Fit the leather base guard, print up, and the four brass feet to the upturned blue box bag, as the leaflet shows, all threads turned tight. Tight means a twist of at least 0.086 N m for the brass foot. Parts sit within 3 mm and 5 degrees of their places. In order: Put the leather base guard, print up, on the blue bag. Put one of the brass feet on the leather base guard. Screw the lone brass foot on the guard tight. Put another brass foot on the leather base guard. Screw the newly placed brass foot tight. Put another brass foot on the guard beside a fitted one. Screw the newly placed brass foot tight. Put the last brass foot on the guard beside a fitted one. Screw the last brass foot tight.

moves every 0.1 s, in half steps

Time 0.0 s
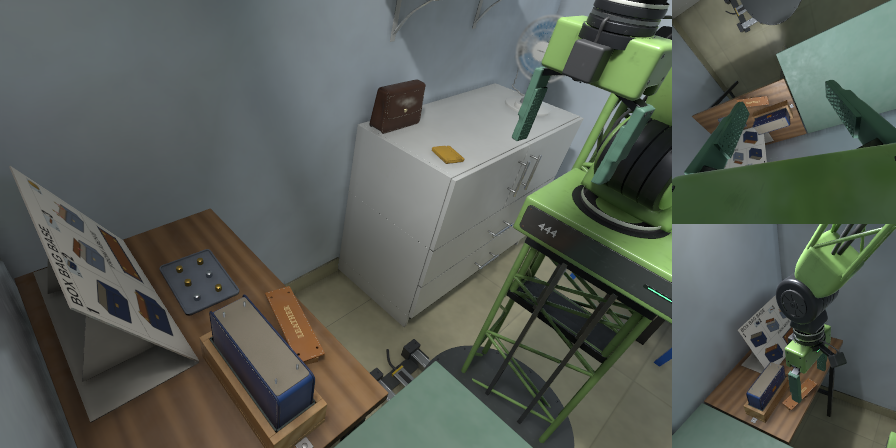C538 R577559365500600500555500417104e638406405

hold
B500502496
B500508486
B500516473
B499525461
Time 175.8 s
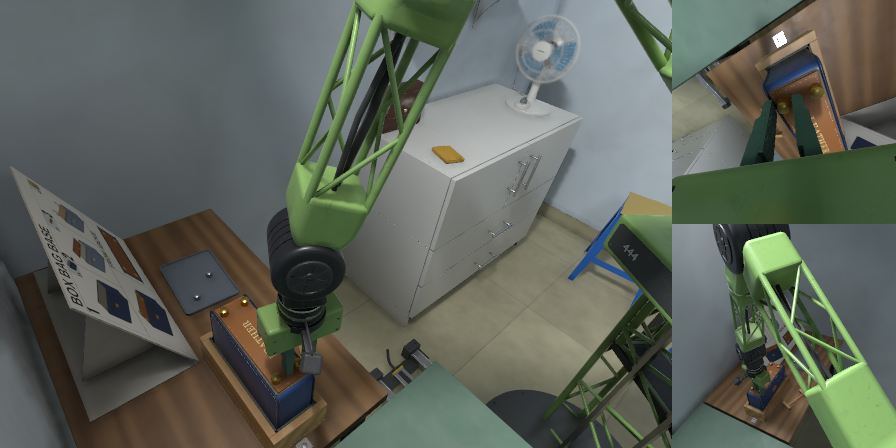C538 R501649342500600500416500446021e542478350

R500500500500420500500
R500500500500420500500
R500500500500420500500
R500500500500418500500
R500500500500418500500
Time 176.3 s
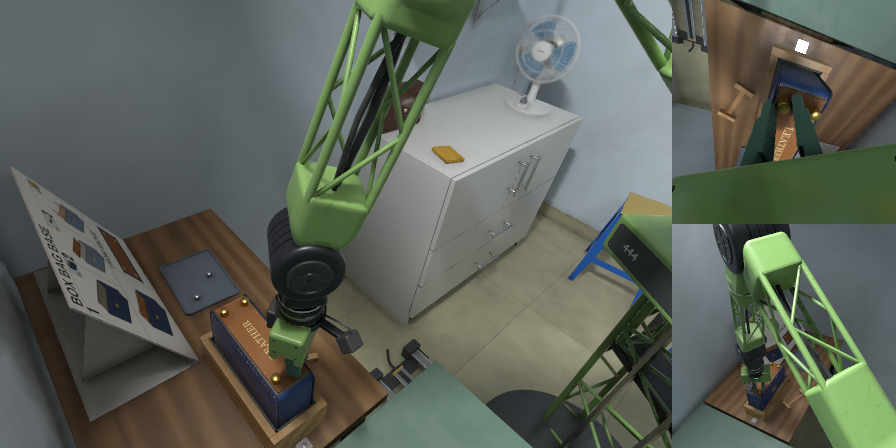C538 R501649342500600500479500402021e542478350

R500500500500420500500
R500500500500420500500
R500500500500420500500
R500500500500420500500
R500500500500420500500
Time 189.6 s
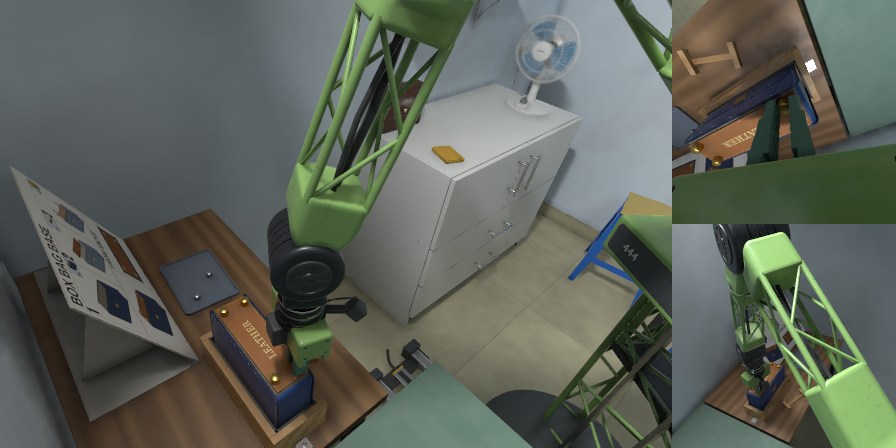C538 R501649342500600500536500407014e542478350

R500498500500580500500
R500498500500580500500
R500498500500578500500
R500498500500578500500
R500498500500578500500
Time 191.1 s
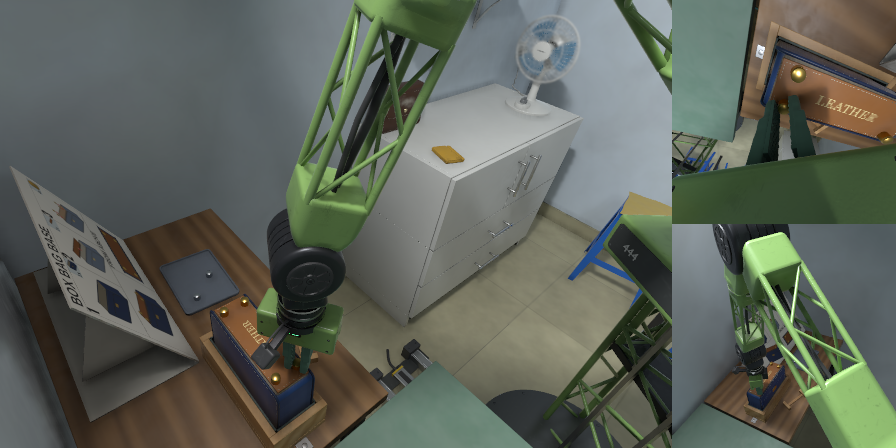C538 R501649342500600500405500532014e542478350

R500498502500578500500
R500498500500578500500
R500498500500578500500
R500498500500574500510
R500498500500550500507
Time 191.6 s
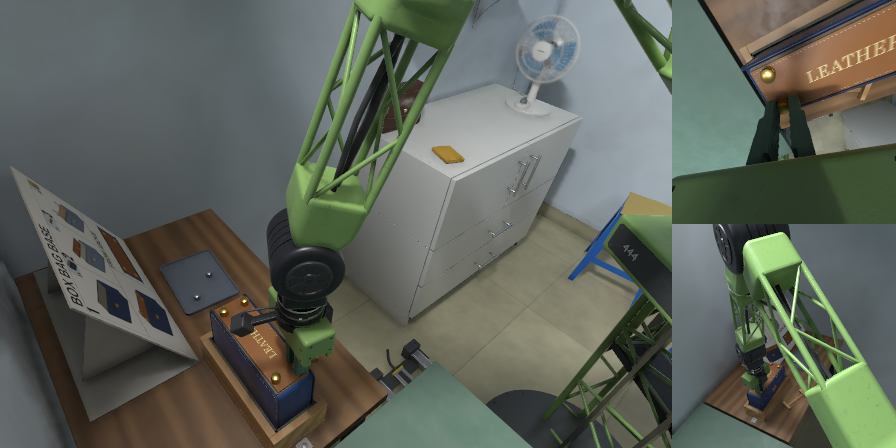C538 R501649342500600500452500588015e542478350

R500500500500520500500
hold
R500500500
hold
hold
hold
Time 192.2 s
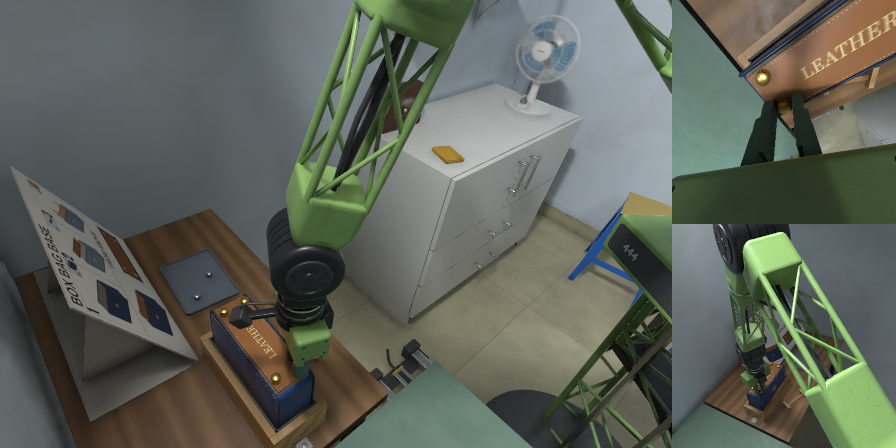C538 R501649342500600500460500592021e542478350

R502500500500466500500
R502502500500430500500
R500502500500420500500
R500500500500420500500
R500500500500420500500
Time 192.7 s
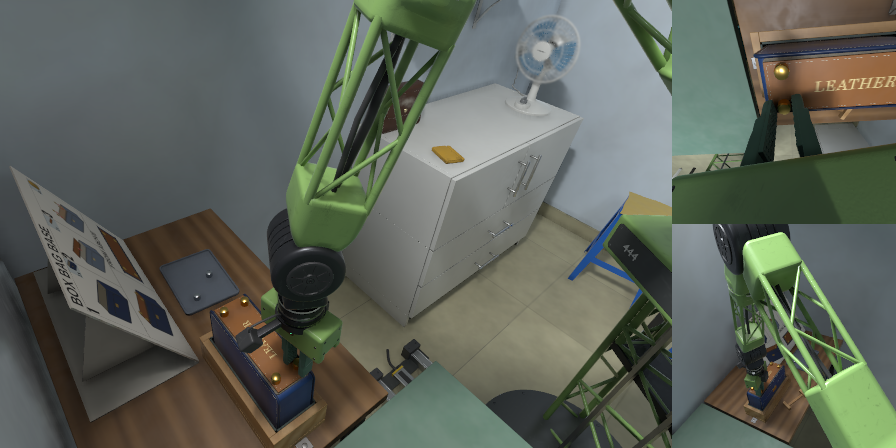C538 R501649342500600500417500555021e542478350

R500500500500420500500
R498500500500420500500
R500500500500420500500
R500500500500420500500
R500500500500420500500
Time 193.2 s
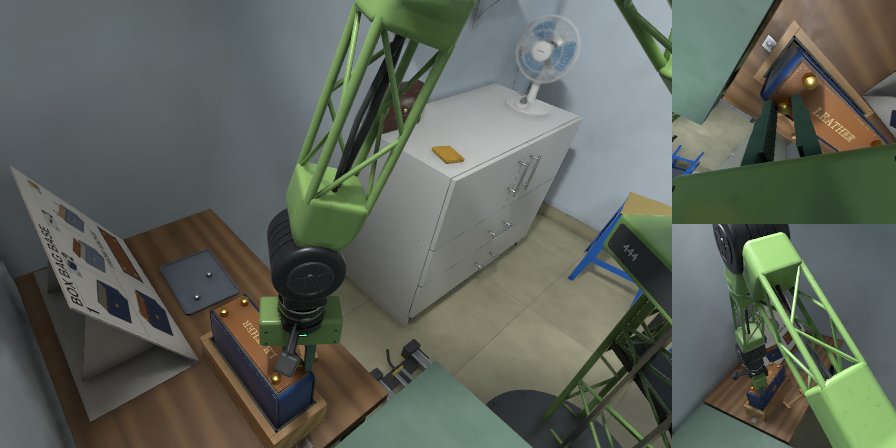C538 R501649342500600500402500481021e542478350

R500500500500420500500
R500500500500418500500
R500500500500418500500
R500500500500420500500
R500500500500420500500
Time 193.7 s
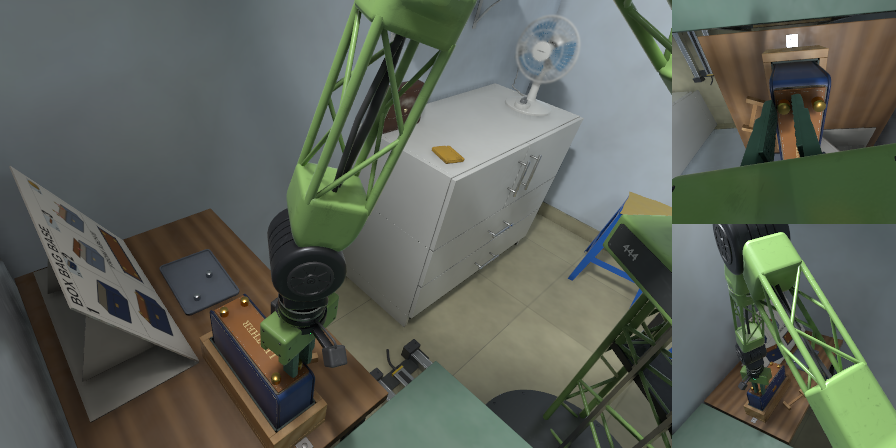C538 R501649342500600500444500417021e542478350

R500500500500420500500
R500500500500420500500
R500500500500420500500
R500500500500420500500
R500500500500420500500
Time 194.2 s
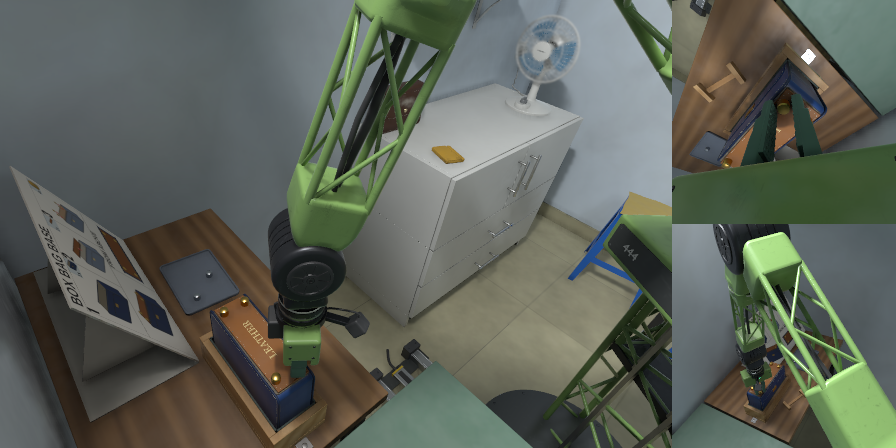C538 R501649342500600500518500402021e542478350

R500500500500420500500
R500500500500420500500
R500500500500420500500
R500500500500420500500
R500500500500420500500
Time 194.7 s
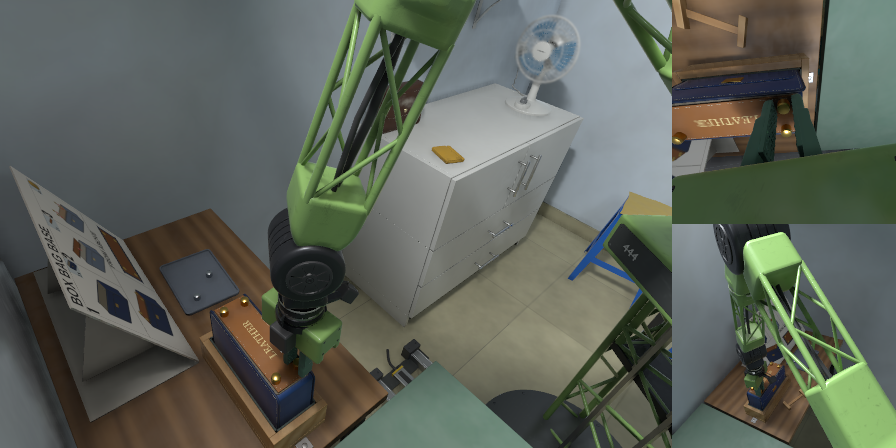C538 R501649342500600500582500442021e542478350

R500500500500420500500
R500500500500420500500
R500500500500420500500
R500500500500420500500
R500500500500418500500
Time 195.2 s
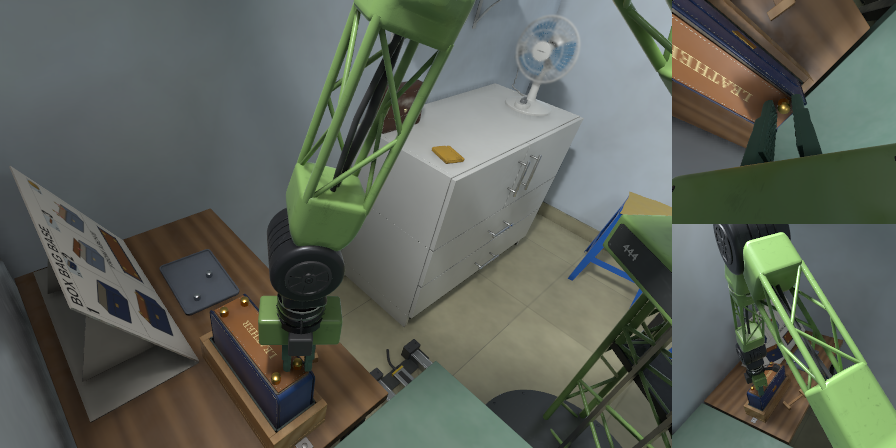C538 R501649342500600500599500516021e541478350

R500500500500418500500
R500500500500420500500
R500500500500420500500
R500500500500420500500
R500500500500420502500
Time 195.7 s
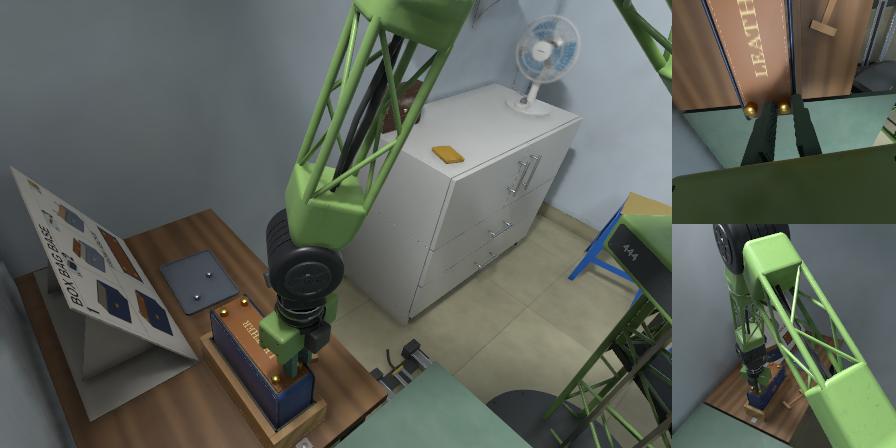C538 R501649342501600500559500581021e541478350

R500500500500420502500
R500498500500420500500
R500500500500438500479
R500500500500468500500
hold
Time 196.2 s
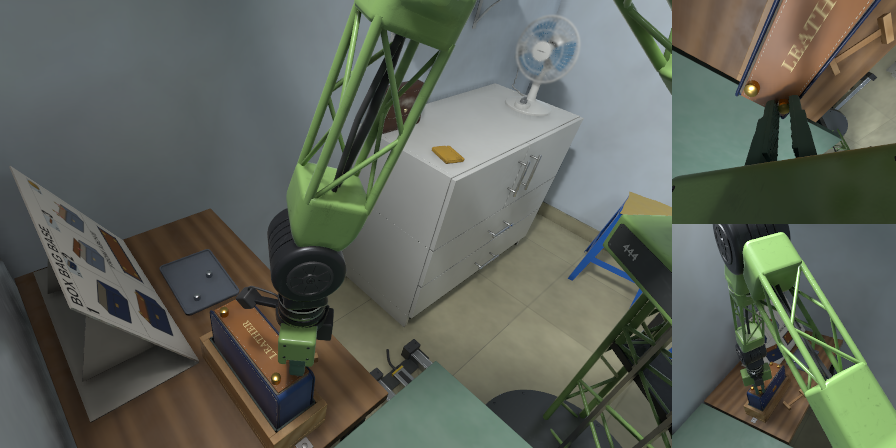C538 R501649342500600500502500600014e542478350

hold
R500500500500500500500
hold
hold
R500498500500536500500
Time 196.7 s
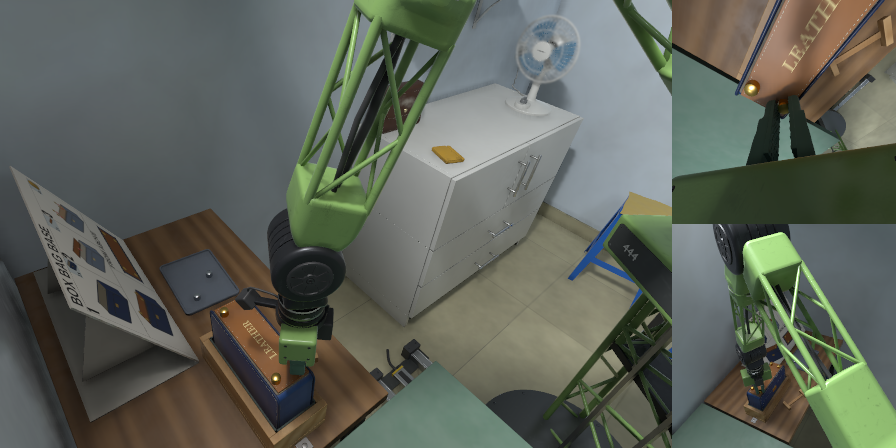C538 R501650342500600500501500600013e542478350

R500498500500570500500
R500498500500580500500
R500498500500580500500
R500498500500580500500
R500498500500580500500
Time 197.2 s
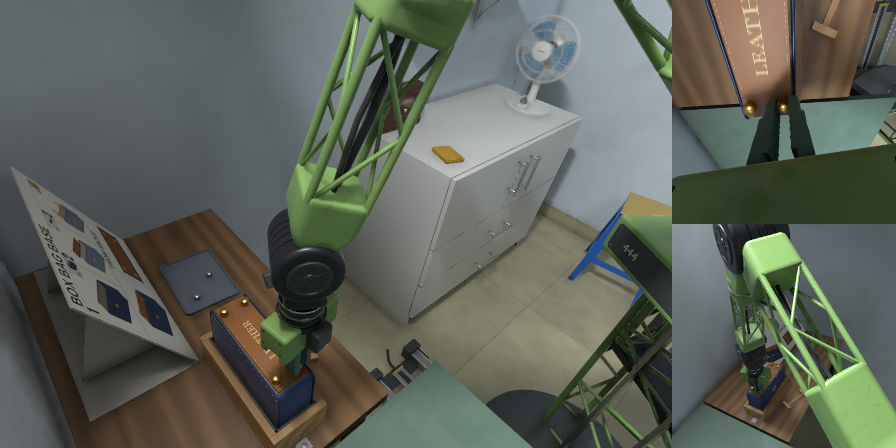C538 R501650342500600500568500574013e542478350

R500498500500580500500
R500498500500582500500
R500498500500582500500
R500498500500580500500
R500498500500580500500
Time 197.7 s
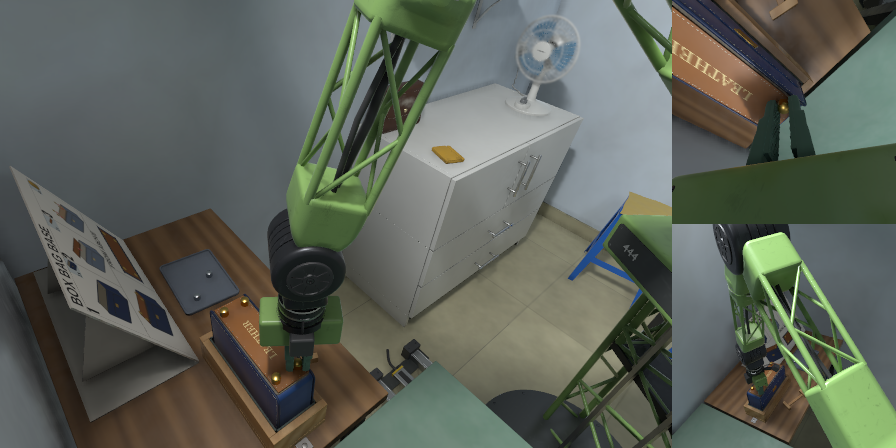C538 R501650342500600500600500504013e542478350

R500498500500580500500
R500498500500580500500
R500498500500582500500
R500498500500582500500
R500498500500580500500
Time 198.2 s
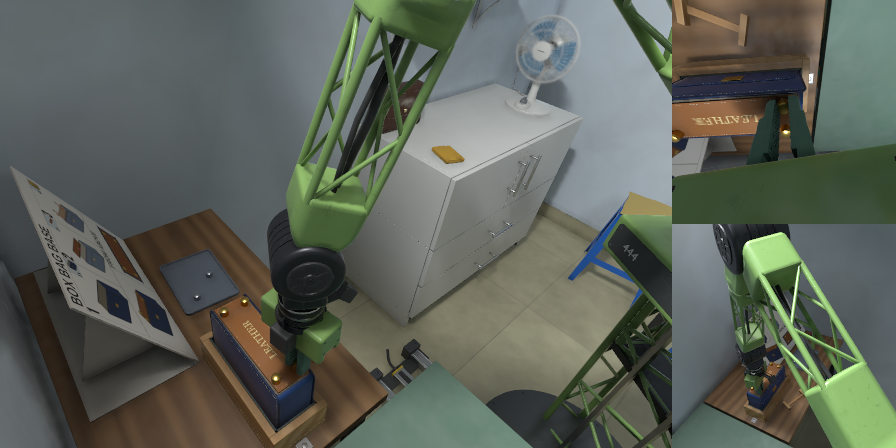C538 R501650342500600500574500433013e542478350

R500498500500578500500
R500498500500576500500
R500498500500578500500
R500498500500578500500
R500498500500578500500
